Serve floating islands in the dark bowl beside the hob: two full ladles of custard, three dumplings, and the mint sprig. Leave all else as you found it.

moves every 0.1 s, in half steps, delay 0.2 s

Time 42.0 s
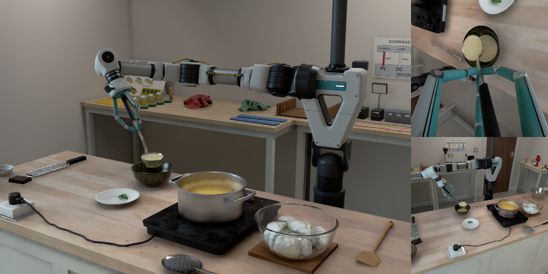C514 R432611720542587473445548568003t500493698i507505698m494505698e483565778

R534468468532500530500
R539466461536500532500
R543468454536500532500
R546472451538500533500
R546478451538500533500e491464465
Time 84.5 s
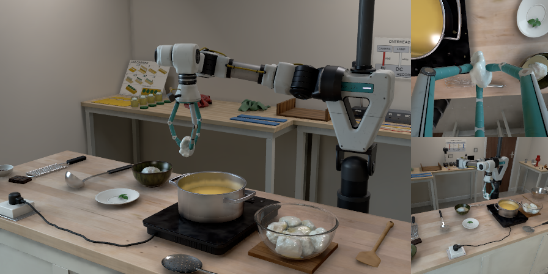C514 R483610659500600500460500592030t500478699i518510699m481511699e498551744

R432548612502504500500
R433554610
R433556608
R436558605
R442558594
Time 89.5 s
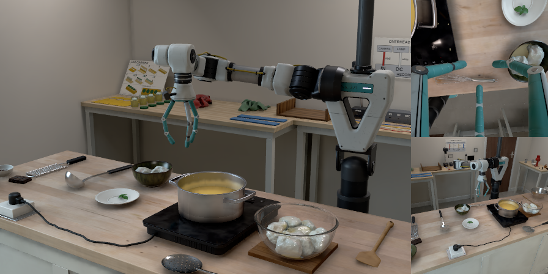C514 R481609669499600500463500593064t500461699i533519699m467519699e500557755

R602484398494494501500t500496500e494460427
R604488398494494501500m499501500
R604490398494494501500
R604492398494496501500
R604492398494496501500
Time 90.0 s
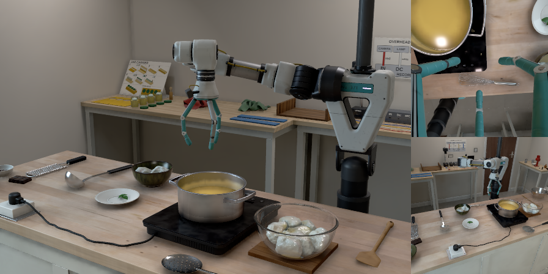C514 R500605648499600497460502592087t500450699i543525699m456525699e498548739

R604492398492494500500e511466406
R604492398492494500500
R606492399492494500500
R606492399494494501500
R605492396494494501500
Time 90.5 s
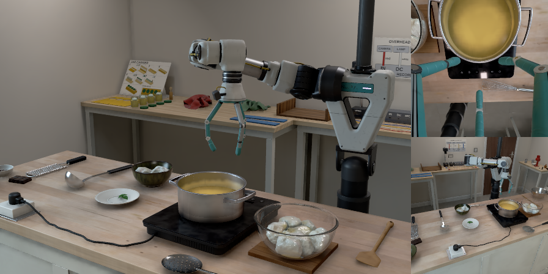C514 R520604627498600493457506590088t500450699i543525699m457525699e499540720

R605494396493494503500e535476395
R604492398491496502500e541478396
R606492399491496502500e547478398
R606492401492494500500e553482397
R604492398494494501500
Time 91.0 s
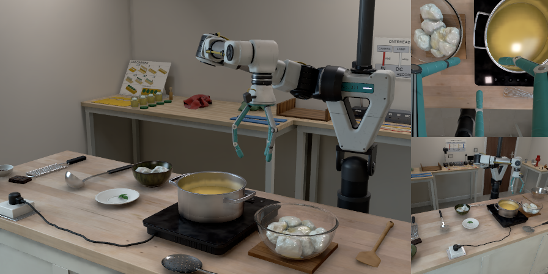C514 R540603606497599489454509588088t500450699i543525699m457525699e506534697

R602492400494494501500
R594492410494496501500
R581494422494496501500
R559496445
R538496465496498501500
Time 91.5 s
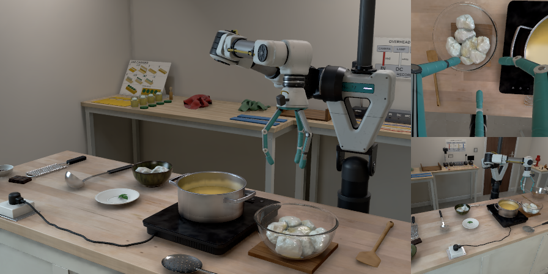C514 R560602586497599485450511586088t500450699i543525699m457525699e518531676

R520496484
hold
hold
hold
R503504497t500505500i496498500m504498500
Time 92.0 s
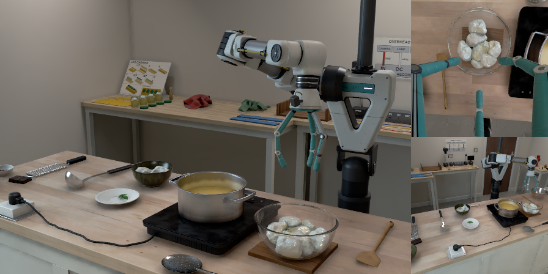C514 R566602580497599483449513585088t500450699i543525699m457525699e524531669

R500512492498500498500i496497500
R492534480498502491500t500505500i496497500m504498500
R483556466497502485500t500501500i499500500m501500500
R476582452498504479500t500502500i498499500m502499500
R472596441497504475500t500502500
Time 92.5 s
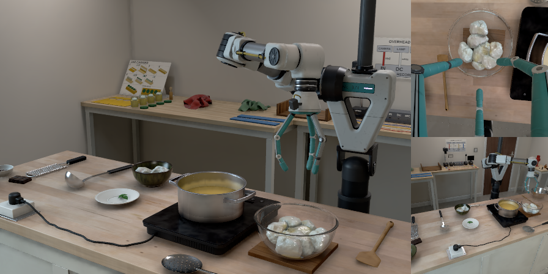C514 R565605578499598482450515585078t500455699i539522699m460523699e523532668

R469606436496506472500e486592479
R470608434496506472500i498499500m502499500
R473606439495506474500t500502500m502499500
R480600444497504479500m502499500
R489590457495504485500t500501500m501499500
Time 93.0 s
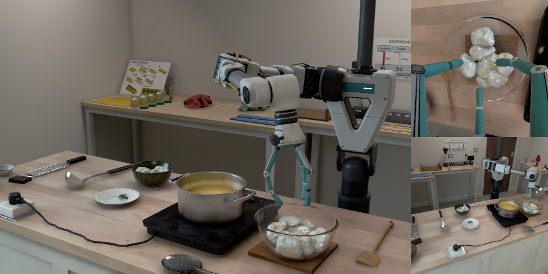C514 R560624566516597481456524587074t500457699i537521699m462522699e521548664

R499578467
R507568477497502495500
R514560483
R517556487
R515548489
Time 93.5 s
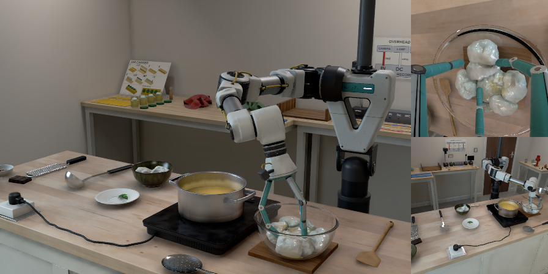C514 R559641557524595479461529587071t500458699i536521699m463521699e522563660

R514538493
R509524496m500501500
R506512499
Rm500502500
hold
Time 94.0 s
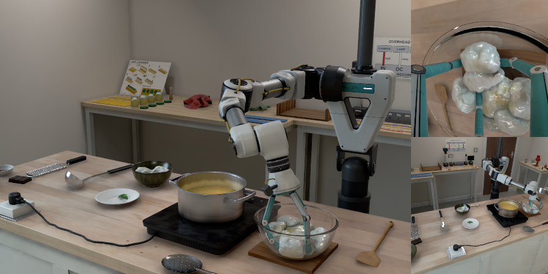C514 R561650555525595479461529587071t500458699i536521699m464520699e525568657

Ri501500500
R502500500i501500501m500502501
hold
Rt500506500i496498500m505498500
Rt500511500i491495500m510494500
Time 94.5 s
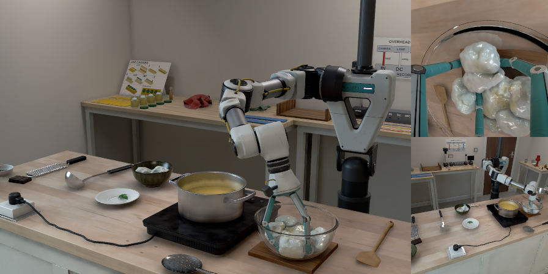C514 R561650555524595479461529587071t500458699i536521699m463521700e525568657

Rt500512500i490494500m511494500
Rt500512500i490494500m511494500
Rt500512500i490494500m511494500
Rt500502499i498499499m503499499
Rt500502499i497498499m504498499
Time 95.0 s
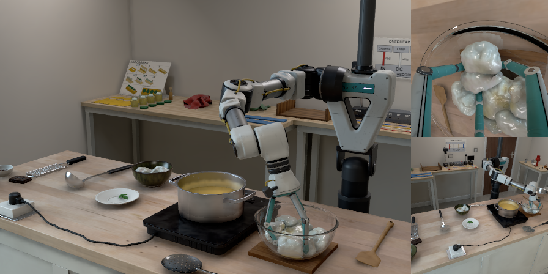C514 R561650555524595479461529587045t500472700i526515700m475514700e525569657

Rt500502499i497498499m504498499
hold
Ri496498500
hold
Rt500502500
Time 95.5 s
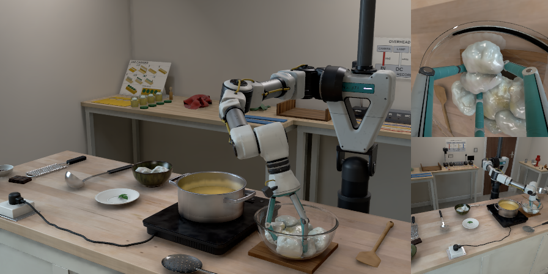C514 R561650555524595479461529587037t500476699i523513699m479512700e525569657

hold
R502494500
R502492502
R502482502
R501474504
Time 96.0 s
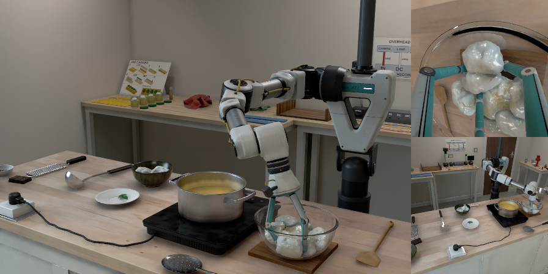C514 R561650555524595479461529587036t500476699i522512700m479512700e525569657

R499464504
R499456506
R499444506502500502500
R500430508505500505500
R500416508508500508500
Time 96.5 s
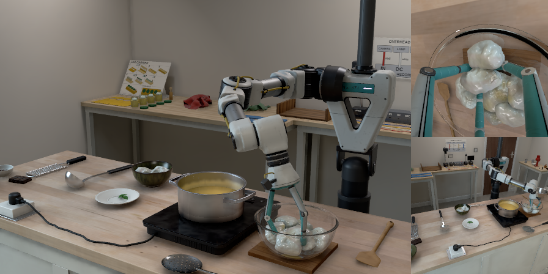C514 R560645556524595479461530587035t500477699i522512700m480512700e524566658

R500406508510500510500
R500400508510500512500
R500396508510500512500
R500396508512500513500e534436485
R500398508512500513500e539436482
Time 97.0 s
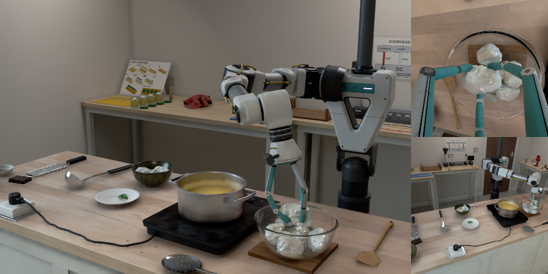C514 R559628557519597484459523588035t500477699i521512699m480512700e526557657

R501406506510500512500
R501418506508500510500
R501440504507500508500
R501462504
hold
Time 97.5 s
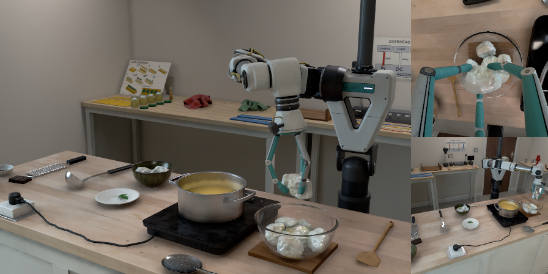C514 R558610559511599490458514590035t500477699i521512699m480512700e532544654

hold
hold
hold
hold
B500494500
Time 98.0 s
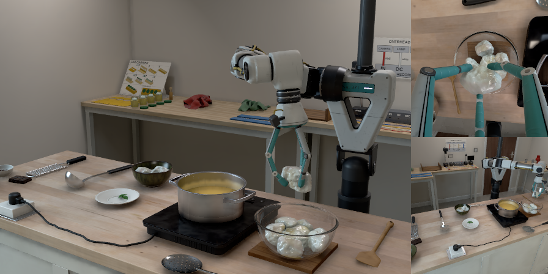C514 R558607560510599491458512590035t500477699i521512699m480512700e534542654

B499483500
B498469501
B498457501
B498447500
B497440500
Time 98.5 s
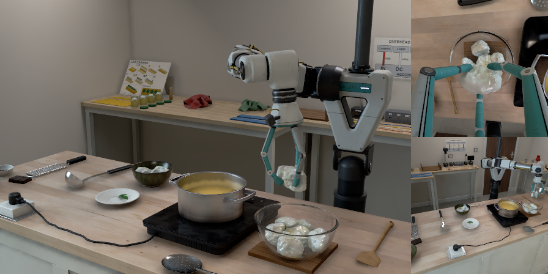C514 R553607563509599492457511590035t500477699i521512699m480512700e529542657

B496436501
B496433501
B497433501
B497436501
B497441500
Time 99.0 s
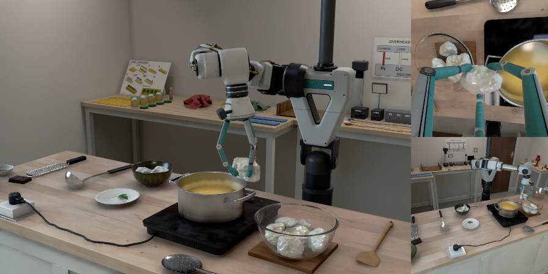C514 R524607581510599491457512590035t500477699i521512699m480512700e502542674

B497448500
B498457500
B498468500
B499481500
hold
